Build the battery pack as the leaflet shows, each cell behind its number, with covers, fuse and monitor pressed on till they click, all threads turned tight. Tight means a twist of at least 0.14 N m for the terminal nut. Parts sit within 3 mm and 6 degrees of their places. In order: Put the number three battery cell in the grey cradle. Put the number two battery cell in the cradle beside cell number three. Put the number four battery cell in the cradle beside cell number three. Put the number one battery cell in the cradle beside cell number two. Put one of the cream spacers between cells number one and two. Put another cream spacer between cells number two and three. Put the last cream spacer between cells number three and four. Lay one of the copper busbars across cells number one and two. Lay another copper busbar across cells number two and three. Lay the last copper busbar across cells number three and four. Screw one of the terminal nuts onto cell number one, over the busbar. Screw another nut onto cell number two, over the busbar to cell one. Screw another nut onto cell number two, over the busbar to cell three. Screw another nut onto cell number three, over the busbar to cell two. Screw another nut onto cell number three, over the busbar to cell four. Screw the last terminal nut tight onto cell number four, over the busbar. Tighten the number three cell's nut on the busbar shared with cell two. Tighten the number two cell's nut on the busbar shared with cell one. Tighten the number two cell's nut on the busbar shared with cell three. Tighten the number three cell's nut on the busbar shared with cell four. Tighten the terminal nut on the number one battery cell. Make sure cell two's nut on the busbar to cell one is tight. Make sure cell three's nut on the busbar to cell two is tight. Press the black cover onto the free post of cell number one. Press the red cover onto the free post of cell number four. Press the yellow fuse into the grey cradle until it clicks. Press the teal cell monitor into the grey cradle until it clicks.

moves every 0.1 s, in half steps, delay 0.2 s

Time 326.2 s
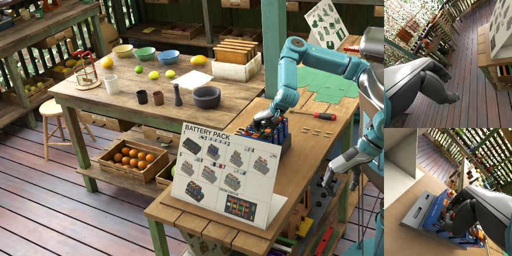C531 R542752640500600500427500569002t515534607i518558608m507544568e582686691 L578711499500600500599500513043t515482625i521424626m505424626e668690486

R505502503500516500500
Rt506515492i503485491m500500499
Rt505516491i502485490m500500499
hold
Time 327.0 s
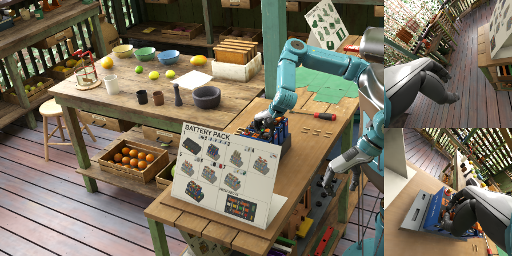C531 R542752640500600500437500578003t516533607i519558608m507544565e581687688 L578711499500600500599500513043t515482625i521424626m505424626e668690486

Ri500501500
R502500501t500497500i500503500
R501494498t500497500i500503500
R501490498i500504500m500500502
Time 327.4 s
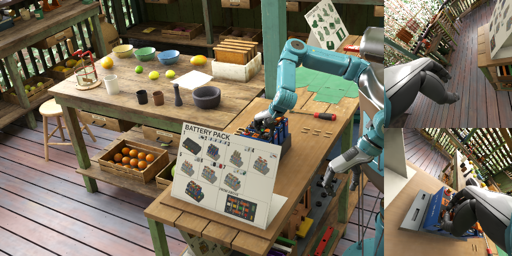C531 R542752641500600500438500578004t516533607i519559608m507544566e581687688 L578711499500600500599500513043t515482625i521424626m505424626e668690486

R500486500t501500500i499502500m500499505e504486496
R500484500m500500506
R500488500m500500505
hold
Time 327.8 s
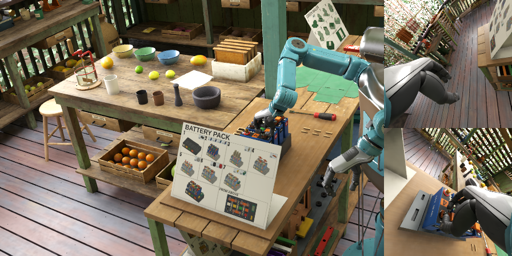C531 R542750640500600500438500578008t516530607i518562608m507543569e582686688 L578711499500600500599500513043t515482625i521424626m505424626e668690486

Rm500500502
hold
Rt501501500
R500500500500492500500
R500500500500476500500
